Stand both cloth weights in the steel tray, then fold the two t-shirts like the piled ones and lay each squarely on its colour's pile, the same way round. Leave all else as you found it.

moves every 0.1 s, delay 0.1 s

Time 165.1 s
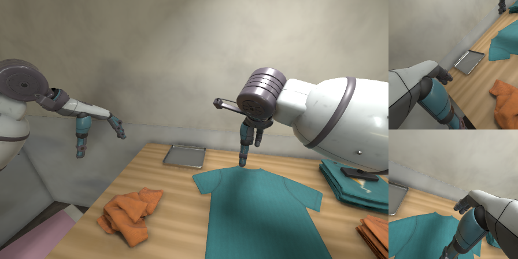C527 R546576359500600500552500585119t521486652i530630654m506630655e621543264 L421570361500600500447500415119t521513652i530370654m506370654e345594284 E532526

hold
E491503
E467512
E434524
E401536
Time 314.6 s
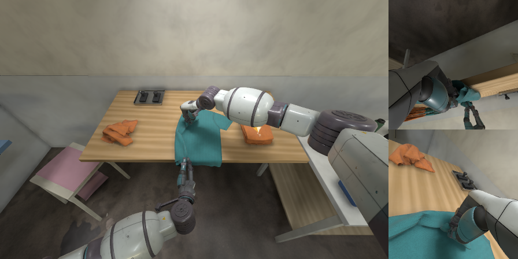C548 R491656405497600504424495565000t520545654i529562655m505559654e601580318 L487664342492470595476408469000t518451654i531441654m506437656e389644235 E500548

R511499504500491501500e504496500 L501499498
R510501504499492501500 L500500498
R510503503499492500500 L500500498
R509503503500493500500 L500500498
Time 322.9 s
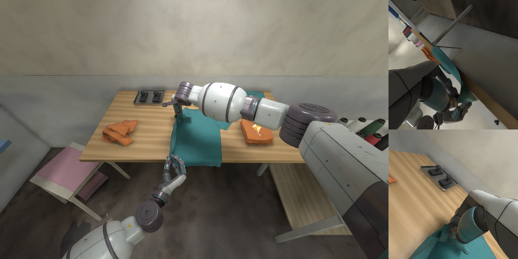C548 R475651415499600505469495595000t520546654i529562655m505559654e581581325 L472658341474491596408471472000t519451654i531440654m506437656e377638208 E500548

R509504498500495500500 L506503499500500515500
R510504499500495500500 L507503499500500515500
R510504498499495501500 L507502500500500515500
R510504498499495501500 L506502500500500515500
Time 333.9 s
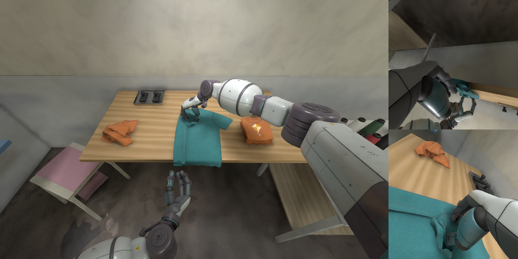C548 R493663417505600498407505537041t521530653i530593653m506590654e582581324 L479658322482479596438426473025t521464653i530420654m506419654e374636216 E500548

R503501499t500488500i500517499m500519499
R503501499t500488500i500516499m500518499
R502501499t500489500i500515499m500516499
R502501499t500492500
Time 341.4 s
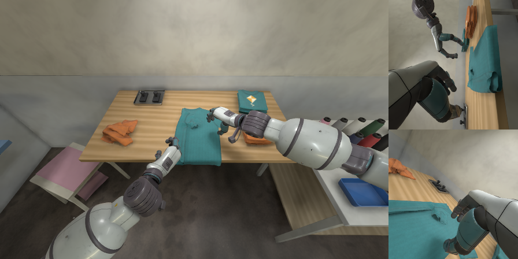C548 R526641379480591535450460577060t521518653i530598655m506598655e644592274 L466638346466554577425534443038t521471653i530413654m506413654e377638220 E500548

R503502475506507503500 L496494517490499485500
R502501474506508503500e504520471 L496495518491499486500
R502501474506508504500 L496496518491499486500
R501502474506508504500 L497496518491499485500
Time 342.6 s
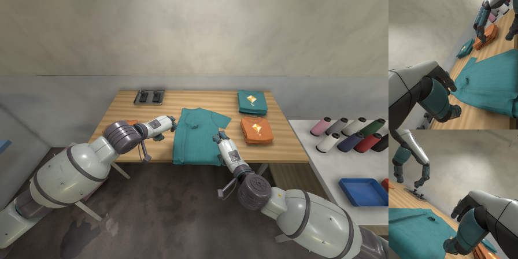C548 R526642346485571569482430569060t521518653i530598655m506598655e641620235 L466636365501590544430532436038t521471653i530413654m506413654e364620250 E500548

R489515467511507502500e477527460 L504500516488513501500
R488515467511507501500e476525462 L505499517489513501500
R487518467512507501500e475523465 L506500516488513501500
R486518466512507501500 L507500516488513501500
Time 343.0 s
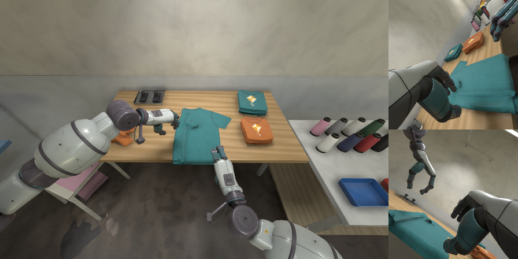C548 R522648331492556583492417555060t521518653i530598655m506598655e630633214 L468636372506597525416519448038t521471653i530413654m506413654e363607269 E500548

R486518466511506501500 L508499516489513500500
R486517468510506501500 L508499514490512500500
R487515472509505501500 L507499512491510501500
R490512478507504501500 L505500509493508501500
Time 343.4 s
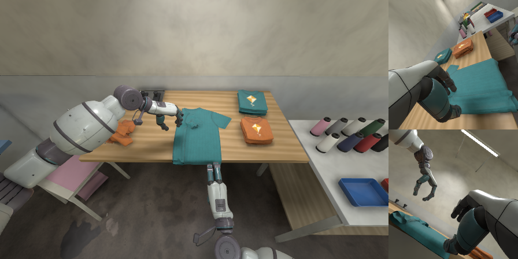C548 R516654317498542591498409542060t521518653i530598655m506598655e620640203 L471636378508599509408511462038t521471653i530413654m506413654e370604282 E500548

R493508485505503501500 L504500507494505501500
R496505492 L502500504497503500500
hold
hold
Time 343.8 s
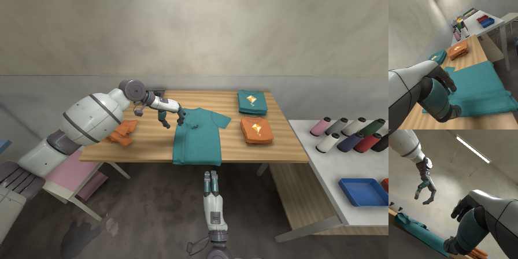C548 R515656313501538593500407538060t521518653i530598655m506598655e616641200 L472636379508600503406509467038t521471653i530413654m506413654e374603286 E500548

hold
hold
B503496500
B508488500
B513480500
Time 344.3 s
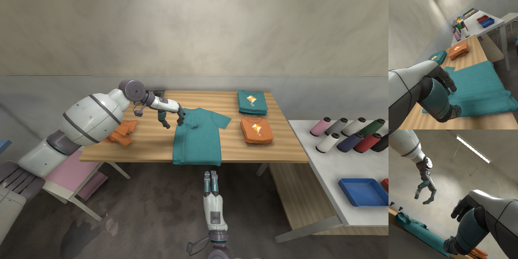C548 R515656313501538593499407538060t521518653i530598655m506598655e618642202 L473635380509600503406509466038t521471653i530413654m506413654e375603287 E500548

B517473500
B519470500
B519470500
B518473499
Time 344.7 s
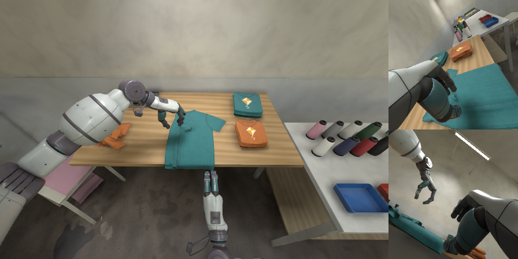C548 R514656313501538593500407538060t521518653i530598655m506598655e616641200 L472636379508600503406509466038t521471653i530413654m506413654e373603286 E500548

B514478499
B510485500
B505493500
hold
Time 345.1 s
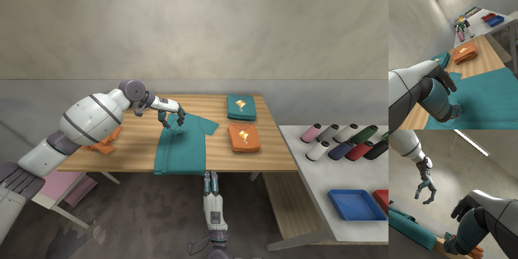C548 R514656313500538592500408538060t521518653i530598655m506598655e616641200 L472636379508600503406509466038t521471653i530413654m506413654e373603286 E500548

hold
hold
hold
hold
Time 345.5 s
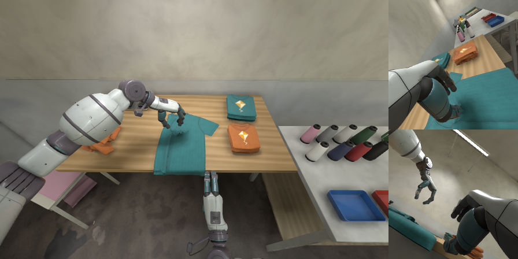C548 R515656313500538593500407538060t521518653i530598655m506598655e617641201 L472636379508600503406509466038t521471653i530413654m506413654e374603286 E500548

hold
hold
hold
R499501500501500500500t500501500i500499500m500499500 L507500502500504500500t500498500
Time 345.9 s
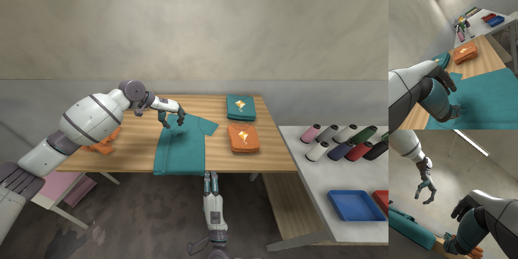C548 R515656313500538593500407538060t521518653i530598655m506598655e616641200 L472636379508600503406509466038t521471653i530413654m506413654e373603286 E500548

R499503500502500500500t500505499i500496499m500498499 L516501505500508501500t500499500i500501500m500501500
R498506501503500500500t500502500i500498500m500498500 L524502509500511502500
R497507501503500500500t500503500i500498500 L529502512500513502500
R497508501503500500500t500499500i500501500 L532504513500515503500
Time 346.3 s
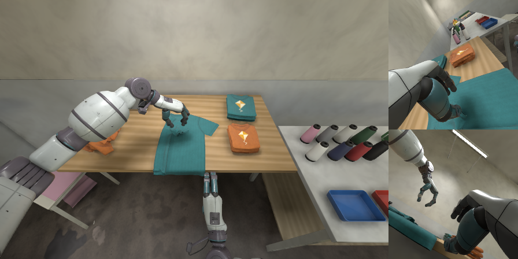C548 R514658313501535594500406535055t521521653i530596655m506596654e615643201 L480636382507600502403508479036t521470653i530414654m506413654e383603294 E500548

R496508501503499500500t500499500 L532505513500515503500
R496508502504499500500 L532506514500515502500
R497508503504500500500 L532508514500515502500
R497509504503500500500 L532508514500515503500
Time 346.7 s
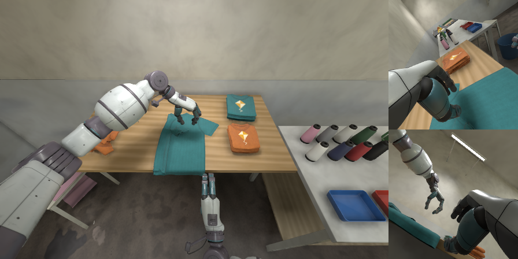C548 R512661314500529596499404529055t521520653i530596655m506596655e612644203 L493639388504600501400504501036t521470653i530414654m506414654e400602307 E500548

R496510503503500500500 L532509515500515503500
R496510503504500500500 L533509516500515502500
R496510504503499500500 L534511516501515502500
R496510506503499501500 L533514517501515501500
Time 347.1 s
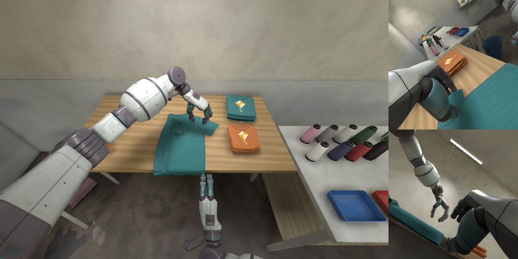C548 R510665315500524597499403524056t521520653i530596655m506596655e609646206 L507643395501600499403501524036t521470653i530414654m506414654e421597317 E500548

R497511507504500500500 L532518517501514501500
R497511507503500500500 L530519516501513500500
R497509507502500500500 L526517515501512500500
R497507506502500500500 L520515511501509501500
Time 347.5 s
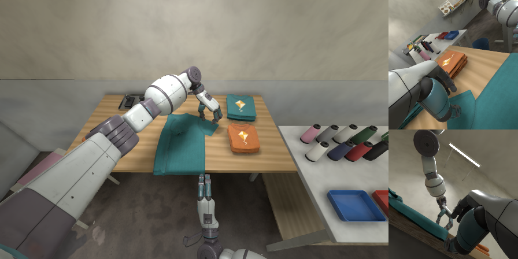C548 R509669318500519598500402519056t521520653i530596655m506596655e605648209 L520651402501600500410501544036t521470653i530414654m506414654e446590324 E500548

R498505504 L514511508501506501500
L507506504
R499500500500500500500
L499500501
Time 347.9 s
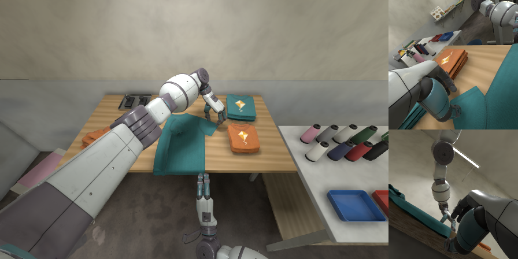C548 R508671320500518598500402518056t521520653i530596655m506596655e604649210 L525654405500600500414500551036t521470653i530414654m506414654e456586325 E500548

L499500501500500500500
hold
hold
R500500503 L500502500
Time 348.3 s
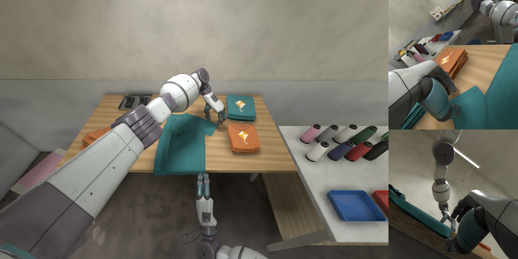C548 R508671320500517598500402517056t521520653i530596655m506596655e604649210 L525655405500600500414500551036t521470653i530414654m506414654e457586325 E500548

R499500507 L499504501
R499499511 L499507501e503496501
R499499513 L500508502e504494502
R499499514 L500508503e507495502
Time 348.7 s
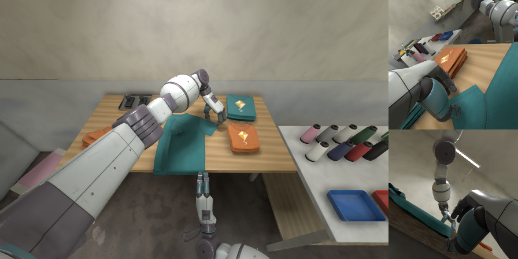C548 R508671323500517598500402517056t521520653i530596655m506596655e603650212 L525656406500600500414500551036t521470653i530414654m506414654e458586326 E500548

R499499513 L500509502e508496501
R499498513 L499508502e508496501
R499498513 L498508502e509495500
R499500510 L499507501e508497501
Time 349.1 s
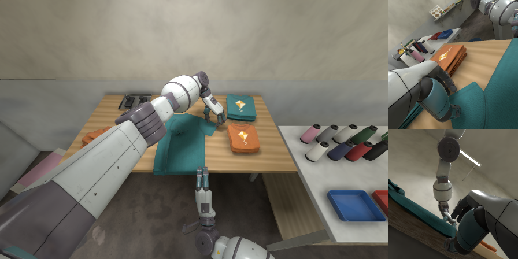C548 R507670329500517598500402517056t521520653i530596655m506596655e602650215 L525660407500600500414500551036t521470653i530414654m506414654e461583326 E500548

R499500507 L500504502e506496501
hold
hold
hold
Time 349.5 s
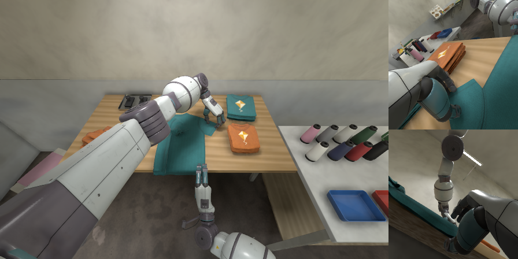C548 R507670332500517598500402517056t521520653i530596655m506596655e601651217 L525662407500600500414500551036t521470653i530414654m506414654e464582326 E500548

hold
hold
L500502500
L500503500
L500503500
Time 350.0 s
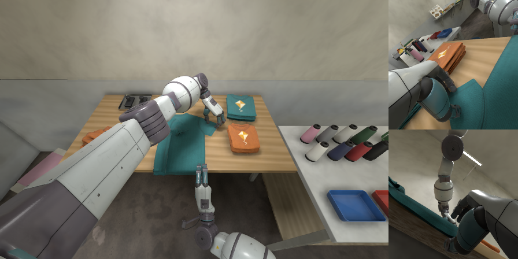C548 R507670332500518598500402518056t521520653i530596655m506596655e601651217 L525662407500600500414500551036t521470653i530414654m506414654e464582326 E500548

L500503500
L500503500
L501503500
L500504500
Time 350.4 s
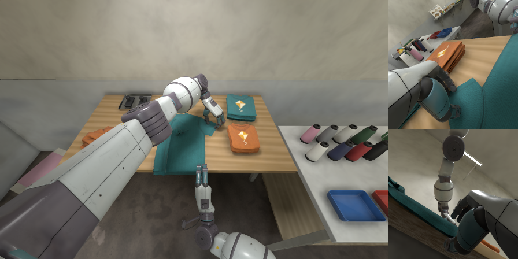C548 R507670332500517598500402517056t521520653i530596655m506596655e601651217 L525663407500600500414500551036t521470653i530414654m506414654e465582326 E500548

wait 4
L500503500
hold
Li500499501m500500501
hold
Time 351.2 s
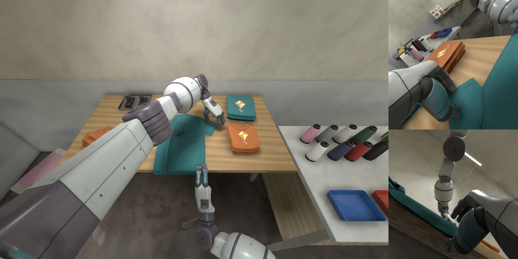C548 R507670332500517598500402517056t521520653i530596655m506596655e601651218 L525663408500600500414500551036t521470653i530414655m506414655e466582326 E500548

hold
Lt500498500i500502500m500502500
L499504500t500495500i500505500m500506500
L498504501i500506500
L497504502t500495500i500506500m500506500
L497504502t500496500i500507500m500506500
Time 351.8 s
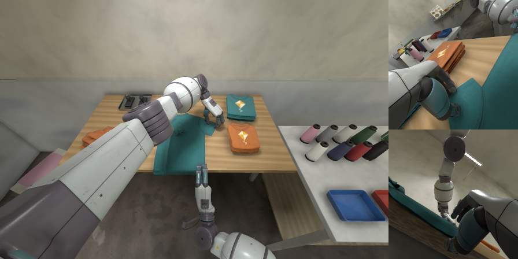C548 R507670332500517598500402517056t521520653i530596655m506596655e601651218 L524663408501600500414501551026t521466653i530419655m506420655e467581326 E500548

L497503502t500496500i500507500m500506500
L496504502t500495500i500507500m500506500
L496504502t500495500i500507500m500506500
L496504502t500495500i500507500m500506500
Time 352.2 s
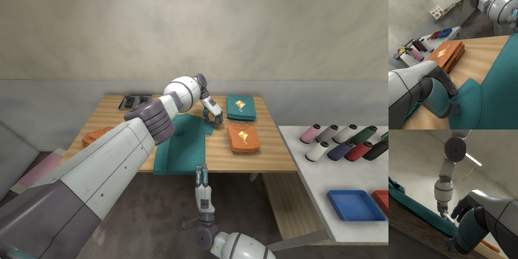C548 R507670332500517598500402517056t521520653i530596655m506596655e601651218 L523663408501600500414501551015t522461653i530426655m506426655e467581326 E500548

L497504502t500495500i500508500m500506500
L497504502t500495500i500508499m500506500
L496504502t500495500i500509499m500506500
L496504502t500494500m500506500
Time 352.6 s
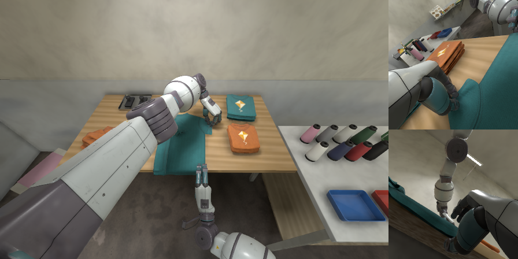C548 R507670332500517598500402517056t521520653i530596655m506596655e601651218 L522663409501600500414501551001t522456654i530434655m506434655e469579326 E500548

L497503502t500494499m500505499
L497503501i500502499
L497504501t500487496i499510497m500504498
Lt502477492i499517494m501507496
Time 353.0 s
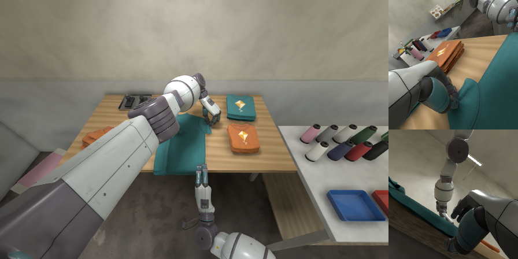C548 R507670332500517598500402517056t521520653i530596655m506596655e601651218 L521663410501600500414500551000t522454654i530435656m505438655e471578326 E500548

Lt503470487i498522490m501510494
L499503500t503469487i498522490m501510495
Li497521491m501508496
hold
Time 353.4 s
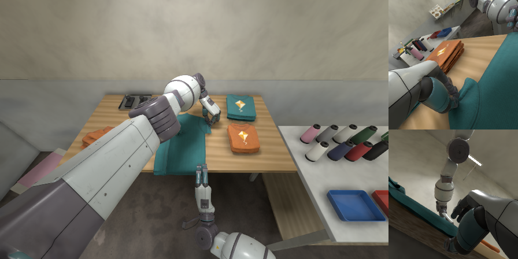C548 R507670332500517598500402517056t521520653i530596655m506596655e601651217 L521663410500600500414500551000t521452654i530436655m505442653e471578326 E500548

L499504500
hold
hold
hold
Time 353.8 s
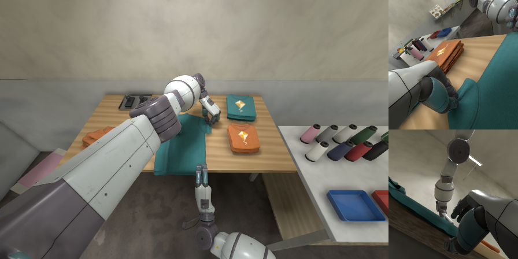C548 R507670332500517598500402517056t521520653i530596655m506596655e601651218 L521663410500600500414500551000t520453654i528436655m506441653e472578326 E500548

R500500499t500503500i500497500m500496500
R500500497t500505500i500495500m500495500
R500500497m500495500
R500500498t500504500i500495500m500495500
R500500498t500504500i500495500m500495500
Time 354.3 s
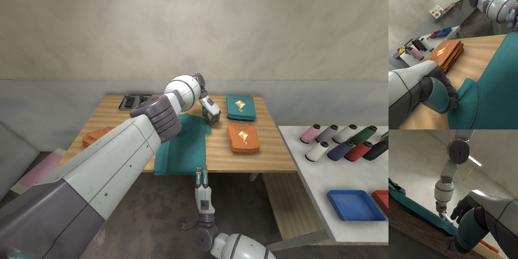C548 R507670331500517598500402517046t521524653i530592655m506591655e601651217 L521663410500600500414500551000t520453654i528436655m506441653e472577326 E500548

R500499498i500495500m500495500
R500499498t500504500i500495500m500495500
R500499498t500504500i500495500m500495500
R500499498t500504500i500495500m500495500
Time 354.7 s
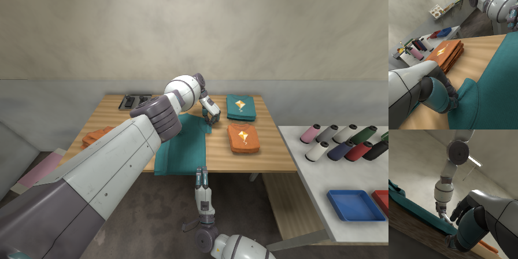C548 R507669329500517598500402517035t522529653i530585655m506584655e602650216 L521663410500600500414500551000t520453654i528436655m506441653e473577326 E500548

R500499499t500504500i500495500m500495500
R500499499t500504500i500495500m500495500
R500499499t500504500i500495500m500495500
R500499498t500505500i500495500m500495500
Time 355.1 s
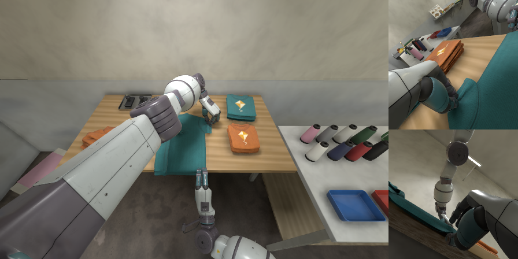C548 R507669329500517598500402517025t522533653i529579655m506578655e602650216 L521663410500600500414500551000t520453654i528436655m506441653e473577326 E500548

Rt500505500i500495500m500494500
R500499499t499505500i500495500m500494500
Rt499505500i500495500m500494500
R500499500t500505500i500495500m500494500
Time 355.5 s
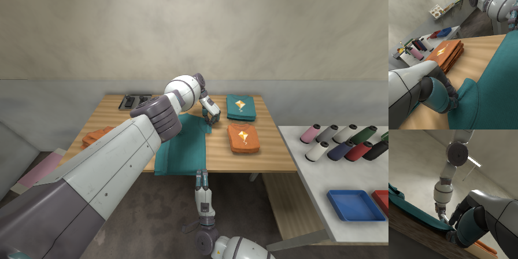C548 R507668328500517598500402517011t521539653i529572655m506570655e603650215 L521663410500600500414500551000t520453654i528436655m506441653e473577326 E500548

R500499500t500505500i500494500m499494500
Rt500505500i500494500m499494500
R500500500t500505500i500494500m500494500
Rt500505500i500494500
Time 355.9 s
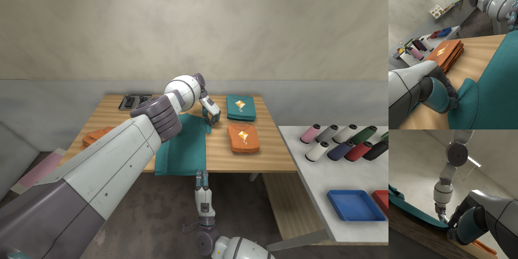C548 R507668328500517598500402517000t521545654i529566655m505563655e603650215 L521663410500600500414500551000t520453654i528436655m506441653e473577326 E500548

R500500500t500506500i500494499m500497499
Rt500507500
Rt500505499
Rt501515495i500489496m501495497
